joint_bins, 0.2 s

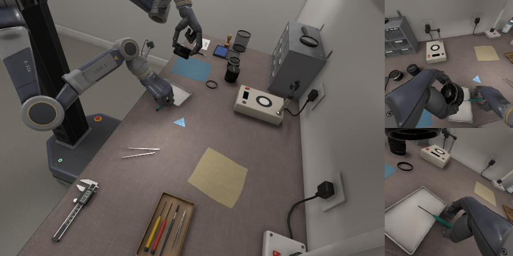R joints 31 45 -86 106 14 -84 74, 465 -22 28, 1 18 -98, 100 -9 0, 26, tips 15 26 124, 24 66 126, 6 68 125, -10 40 66, -22 39 60. L joints 39 59 -52 107 57 -97 65, 487 104 198, -15 -50 -85, -96 -12 25, 55, tips 15 -14 124, 24 -83 125, 6 -84 125, -10 -43 55, -22 -42 51. Torso joints 535. Camera 685 -605 596, -8 65 -75, 94 30 16

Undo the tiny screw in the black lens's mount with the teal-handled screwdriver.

129 126 126 126 126 131 128 52 129 131 127 128 125 127 128 127 127 128 128 127 129 129 127 128 128 128 128 128 128 128 105 128 128 128 128 128 128 128 128 128 128 128 128 128 128 128 128
